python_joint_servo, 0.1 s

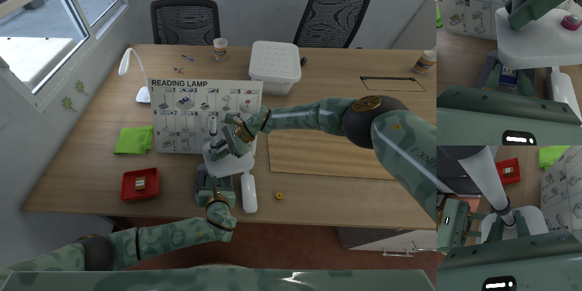R joints 80 10 -129 52 -17 55 -130, 485 15 125, -20 76 -61, 97 26 1, 25. L joints 24 9 -79 83 -12 -90 -68, 422 12 52, 85 8 -52, 1 -99 -13, 35. Torso joints 403. Base. Head 0 54. Camera 118 0 680, 59 0 -81, 0 -100 0
right.servo_j([1.392, 0.168, -2.255, 0.912, -0.292, 0.966, -2.273])
right.gripper.move(0.025)
left.servo_j([0.420, 0.149, -1.380, 1.445, -0.216, -1.569, -1.191])
left.gripper.move(0.035)
torso.move(0.403)
base.move(0.000, 0.000, 0.000)
head.move(-0.004, 0.940)

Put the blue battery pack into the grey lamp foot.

right.servo_j([1.393, 0.168, -2.255, 0.914, -0.291, 0.964, -2.272])
right.gripper.move(0.000)
left.servo_j([0.429, 0.142, -1.383, 1.415, -0.221, -1.549, -1.185])
left.gripper.move(0.027)
head.move(-0.002, 0.938)
